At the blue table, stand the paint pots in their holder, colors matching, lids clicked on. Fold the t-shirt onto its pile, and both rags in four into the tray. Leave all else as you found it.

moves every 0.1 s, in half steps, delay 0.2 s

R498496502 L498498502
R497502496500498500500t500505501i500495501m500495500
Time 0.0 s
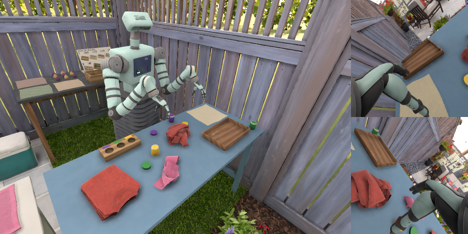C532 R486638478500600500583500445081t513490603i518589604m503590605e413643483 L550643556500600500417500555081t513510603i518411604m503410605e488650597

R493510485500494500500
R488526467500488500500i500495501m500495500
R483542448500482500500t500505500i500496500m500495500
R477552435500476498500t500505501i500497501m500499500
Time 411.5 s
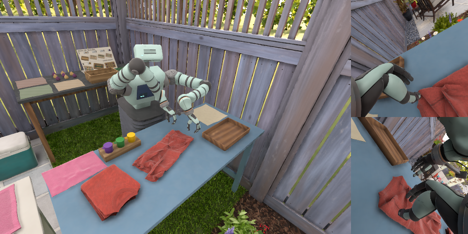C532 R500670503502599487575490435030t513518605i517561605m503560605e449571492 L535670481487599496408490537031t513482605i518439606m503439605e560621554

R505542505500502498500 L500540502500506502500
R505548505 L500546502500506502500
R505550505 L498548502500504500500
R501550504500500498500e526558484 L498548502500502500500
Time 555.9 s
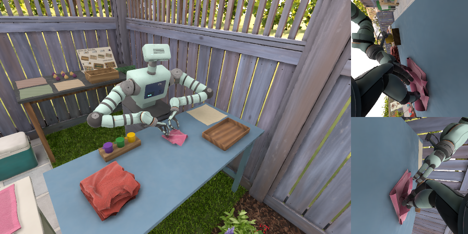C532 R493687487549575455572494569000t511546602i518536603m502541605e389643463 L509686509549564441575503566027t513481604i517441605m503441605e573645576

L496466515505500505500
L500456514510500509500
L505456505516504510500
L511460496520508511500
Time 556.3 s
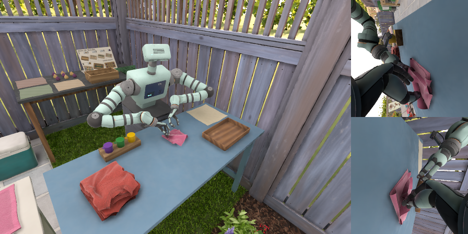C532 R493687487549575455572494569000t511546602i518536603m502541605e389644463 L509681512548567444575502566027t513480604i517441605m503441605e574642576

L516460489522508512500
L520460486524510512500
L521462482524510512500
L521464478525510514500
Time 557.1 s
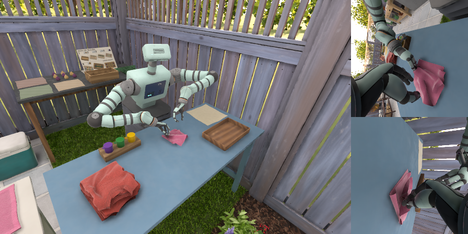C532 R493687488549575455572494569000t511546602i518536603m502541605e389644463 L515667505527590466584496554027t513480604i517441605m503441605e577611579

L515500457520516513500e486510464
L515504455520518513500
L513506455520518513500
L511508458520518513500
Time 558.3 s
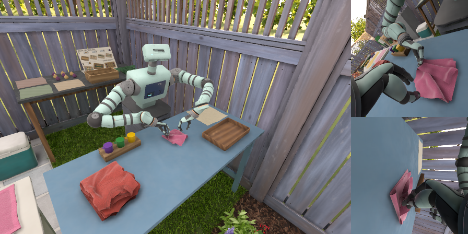C532 R493687487549575455572494569000t511546602i518536603m502541605e389643463 L522669483500600500597500526027t513480604i517441605m503441605e564618556

L498502500
L495506497500498500500
L495514493500496502500e492526491
L492520489500496502500e490532488
L489524486498494502500
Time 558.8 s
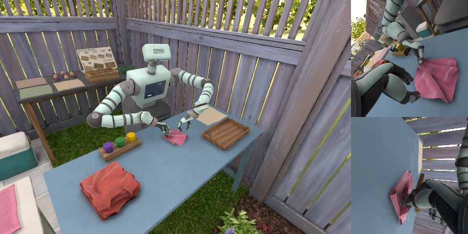C532 R493687487549575455572494569000t511546602i518536603m502541605e389643463 L522670482500600500596500526027t513480604i517441605m503441605e564619556

L491524483498494500500
L489526486498494500500
L489526486498494502500
L489526486498494502500
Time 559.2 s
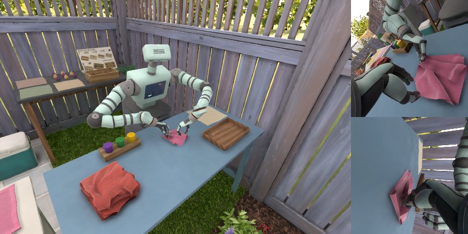C532 R493687487549575455572494569000t511546602i518536603m502541605e389644463 L520676478498600500595502530027t513480604i517441605m503441605e561624553

L492528487
L494530491500498500500
L495530497
L498530500498498500500
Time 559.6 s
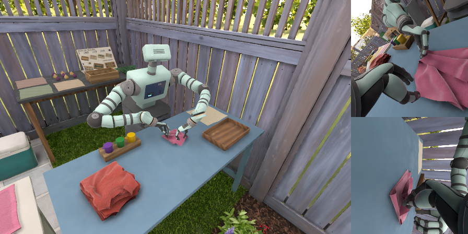C532 R493687487549575455572494569000t511546602i518536603m502541605e389644463 L518683475497600499594503534027t513480604i517441605m503441605e558629551

L498528500
L498520502
L498512502
L500504502
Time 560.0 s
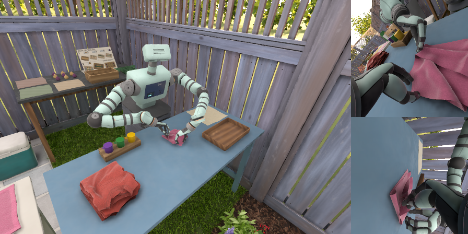C532 R493687487549575455572494569000t511546602i518536603m502541605e389644463 L517690474497600499594503535027t513480604i517441605m503441605e556634550

Lt500496500i500502500m500501500
Lt500491498i500505499m500502499
R500498502 Lt500489498i500506499m500503499
Lt500492498
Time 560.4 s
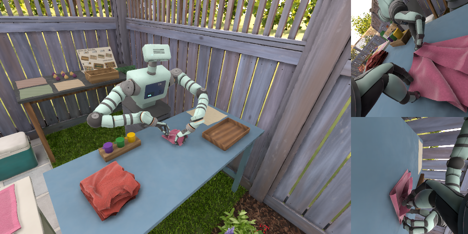C532 R493687488549575455572494569000t511546602i518536603m502541605e389644463 L517692473497600499594503535027t513480604i517441605m503441605e556635550

Lt500498500i500502500m500502500
Lt500502501i500500501
Lt500502501
Lt501493499i500505499m500504500
L501498504t502484494i500511496m500507498
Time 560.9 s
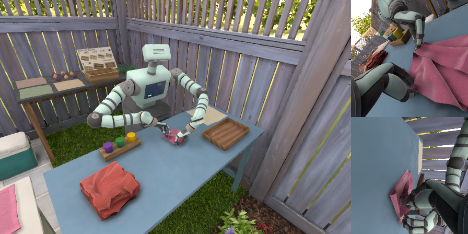C532 R493687487549575455572494569000t511546602i518536603m502541605e389644463 L517692473497600499594503535014t513472603i517446605m504444604e556635550

Lt502482493i500513495m500508498
Lt501486494i500510496m500507498
hold
Lt501487495i499510497
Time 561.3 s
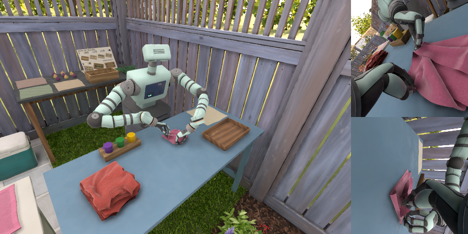C532 R493687487549575455572494569000t511546602i518536603m502541605e389644463 L517692473497600499594503535000t514464601i518452603m503451603e556635550

Lm500503500
Lt501487494i499512496
Lt502486493i499513495m500504499
Lt502485493
Lm501504499
Li499513495
hold
Lt502484493m500504498
Li499514494
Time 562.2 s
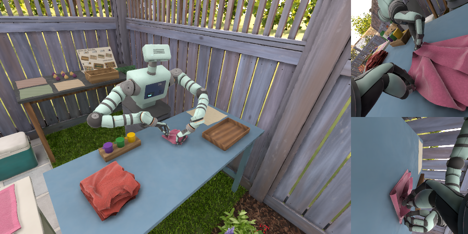C532 R493687487549575455572494569000t511546602i518536603m502541605e389644463 L517692474497600499594503535000t514464602i518452605m504454604e556635550

hold
Lt502483492m500505498
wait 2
L499494504
L499490506498500498500
L500482510493500497500
L498476512491500497500e516482513
L498472514491500497500i499515494
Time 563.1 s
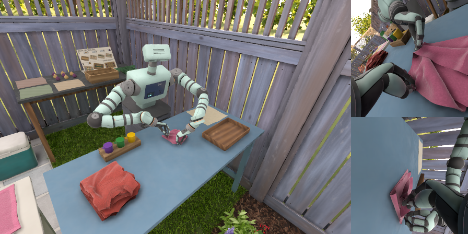C532 R493687487549575455572494569000t511546602i518536603m502541605e389644463 L517691474498600498594503535000t514463602i518452605m503455603e556634550

Rm502493496 L498472514491500497500
L498472514489500498500
L498472514489500498500t502483492m501505498
L498472514491502497500
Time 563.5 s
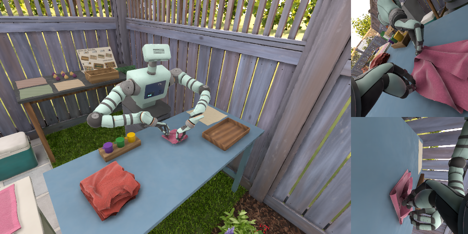C532 R493687488549575455572494569000t511546602i518536603m502541605e389644463 L517686476500600492594503535000t514463602i520453605m503455603e561630554

L498474514491502497500
L500480510493500497500
L499486508
hold
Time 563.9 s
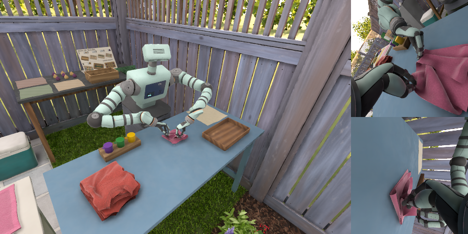C532 R493687487549575455572494569000t511546602i518536603m502541605e389644463 L517681478502599484594503534000t513462602i521455604m504455604e565627558

hold
hold
L499494506498500500500
L498490511496500499500
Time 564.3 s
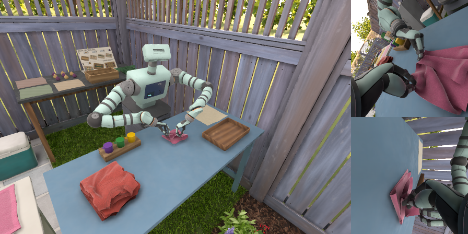C532 R493687487549575455572494569000t511546602i518536603m502541605e389644463 L517679479503599483594503534000t513462602i521455604m504455604e566626558

L497486517491500497500
L497482521489500496500
L496480525489500496500
L496478525489500496500
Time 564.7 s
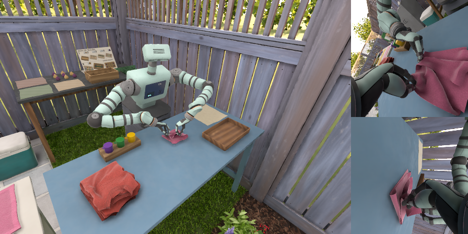C532 R493687487549575455572494569000t511546602i518536603m502541605e389644463 L516678481504598479594503534000t513462602i521455604m504455604e567625560

L496478525487500496500
L496480527487500496500e514482522
L494480527489500496500
L494480527487502496500
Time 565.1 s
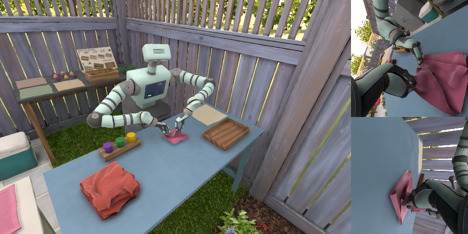C532 R493687487549575455572494569000t511546602i518536603m502541605e389644463 L516673486508595470594503534000t513461602i521456604m504455604e571621566

L495484529487502496500
L493490530487500494500
L493496530487500494500
L493498532485500494500
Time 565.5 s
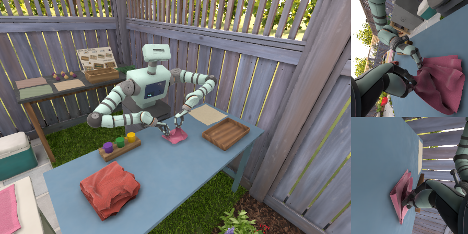C532 R493687488549575455572494569000t511546602i518536603m502541605e389644463 L515670491511591461594503533000t513461602i521456604m504455604e574617571

L493502532485500494500
Ri497487493 L491506532485500494500
L491510530485500496500
Rt505518491m502492496 L493510530487500496500
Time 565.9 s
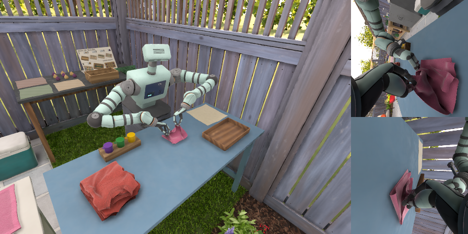C532 R493687488549575455572494569000t511546602i518536603m502541605e389644463 L513670497515586450594502533000t513460601i521456604m504455604e577617577

L493510530487500494500m500506497
L492508526487500494500
L493506519489500496500
L496502513
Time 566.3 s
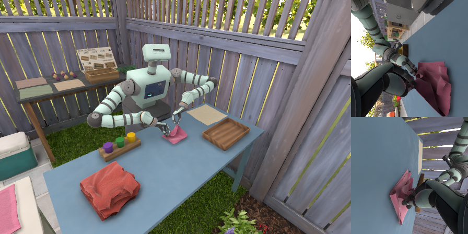C532 R493687488549575455572494569000t511546602i518537604m502541605e389644463 L512673503518579442594502533000t513457600i520459603m503455604e579624582

L497500507498500498500
L499498504
hold
hold
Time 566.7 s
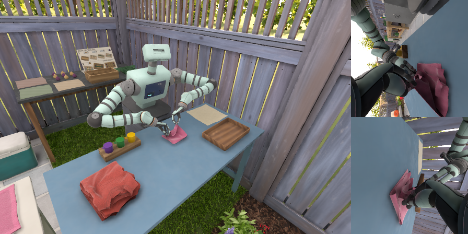C532 R493687488549575455572494569000t511546602i518537604m502541605e389644463 L511674505520577439594502533000t513457600i520459603m503455604e579628585

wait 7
Rt501491503i500504501m501501500
Ri500505500
Rt502505498i499494496m501497498
Rt503515493i498487493m501493496
Rt504520490i497484492m501491495
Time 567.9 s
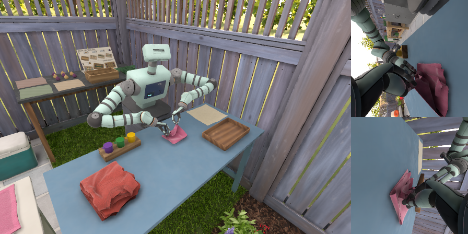C532 R493687488549575455572494569000t511544603i518540604m503542605e389644463 L511674505520577439594502533000t513457600i520459603m503455604e580628585

Ri496486493
hold
Rt505517491i498486493
Ri497486493
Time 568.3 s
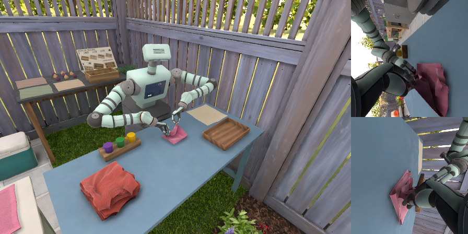C532 R493687488549575455572494569000t510548602i518537603m502540605e389644463 L511674505520577439594502533000t513457600i520459603m503455604e580628585

hold
hold
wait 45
R499494504502500502500
R497490509505500503500
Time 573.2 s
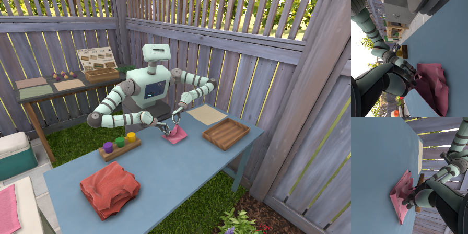C532 R493687488549575455572494569000t510549601i518538604m502540605e389644463 L511674505520577439594502533000t513457600i520459603m503455604e580628585

R494486513510500509500
R495484517514502512500
R497488521516502513500
R501492520517502515500
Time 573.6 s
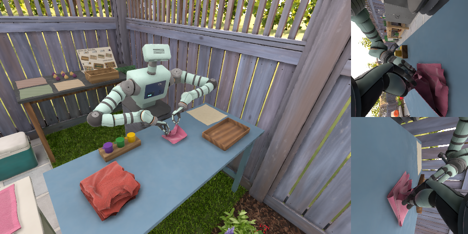C532 R492685489545579459573494568000t510549601i518538604m502540605e390641462 L511674505520577439594502533000t513457600i520459603m503455604e580628585

R505496519517502515500e530484487
R507502519516502513500t502491503i500502501m502502501e531490489
R507506519516502513500t502487503i500505502
R505510515514502512500i500504501
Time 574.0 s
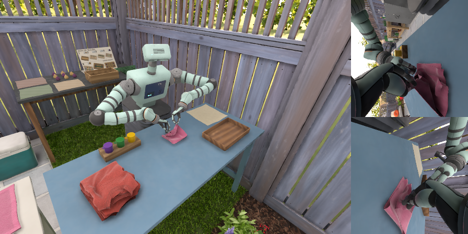C532 R493685494536588469575493566000t510548601i518538604m502540605e395638459 L511674505520577439594502533000t513457600i520459603m503455604e579628585

R502516512510502509500t501501500i499493497m501497499
R501520508505502505500t502511496i498487494m501494497
R501516504502500502500t503519491i497483491m501492495
R501510504t504520490
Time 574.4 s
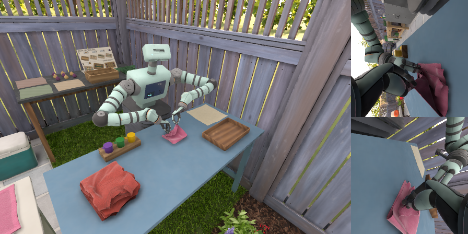C532 R494688496528593477576493564000t512544602i519540605m503540605e400638458 L511674505520577439594502533000t513457600i520459603m503455604e579628585

R500504502502500500500i497483491
hold
hold
hold
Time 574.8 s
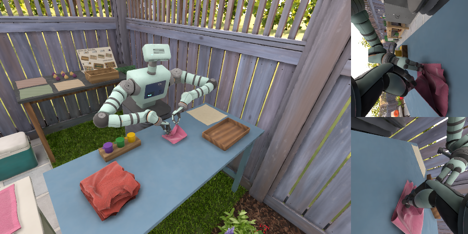C532 R494691497528594478576492564000t513546603i519540605m506541605e400640459 L511674505520577439594502533000t513457600i520459603m503455604e579628585

hold
L502494498502498502500
L505492493505496503500
L510488486511494506500
L515486479515490508500
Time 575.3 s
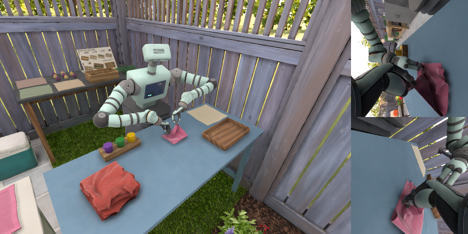C532 R494691497528594478576492564000t514546603i519540605m506541605e400640459 L512673504519577440594503534000t513457600i520459603m503455604e579628585

L516484477515488508500
L516482477518486509500
L518482475518486509500
L518484475518486509500
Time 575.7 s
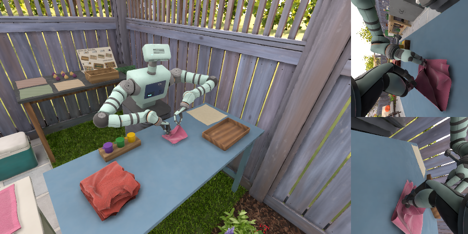C532 R494691497528594478576492564000t514546603i519540605m506541605e400640459 L515671500519585450591504541000t512457600i520459603m503455604e579622582

L520486474518486509500e490470477
L520488474518486509500
L518488475516484510500
L518492477512482510500
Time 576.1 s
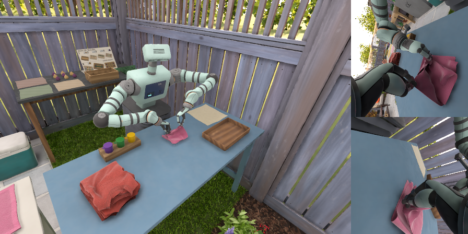C532 R494691497528594478576492564000t514546603i519540605m506541605e400640459 L520669494517592465586503551000t512456600i520459603m503455604e577615577

L518496477510482511500t503490495
L518498477510480512500
L518500477512480512500
L518502477512480510500t503490495
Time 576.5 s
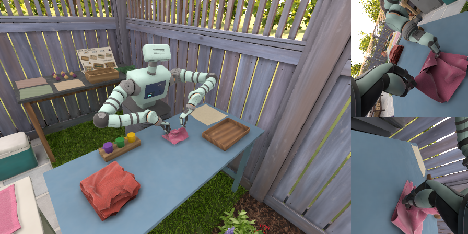C532 R494691497528594478576492564000t514546603i519540605m506541605e400640459 L524668488513596477578505562000t512456600i520459603m503455604e575613573

L518502477510480511500
L518502477510480511500
L519504479510480511500
L521506478510480511500i497509496
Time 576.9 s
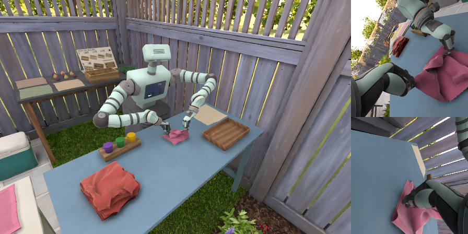C532 R494691497528594478576492564000t514546603i519540605m506541605e400640459 L528669483507599487567505574000t512456600i520459603m503455604e573613570

L519508479510480511500
L519508481508480509500
L519510483503480506500t503490495
L519512483500480502500m501506497
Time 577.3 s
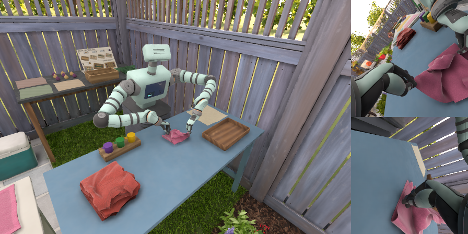C532 R494691497528594478576492564000t514546603i519540605m506541605e400640459 L532671478500600496554503584000t512455600i520459603m503455604e571615566

L519514483500480500500
L520516485500480500500m501507497e490500488
L520518485498480500500
L520518486498480498500
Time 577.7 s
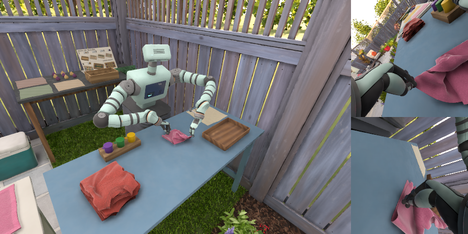C532 R494691497528594478576492564000t514546603i519540605m506541605e400640459 L536675474499600497541503591000t512455600i520459603m503455604e570616564

L520520486500480498500i497509496
L518518487500480500500
L518520489500480500500
L518520489500482500500t503489494i497510495
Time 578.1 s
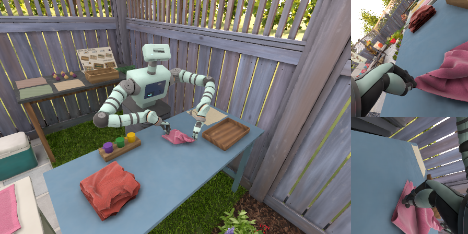C532 R494691497528594478576492564000t514546603i519540605m506541605e400640459 L541680470499600497527503596000t512455600i519459603m503456604e568616562

L519520491498484498500
L517518493498484498500i499511495
L513514496500488500500
L506508499500492500500
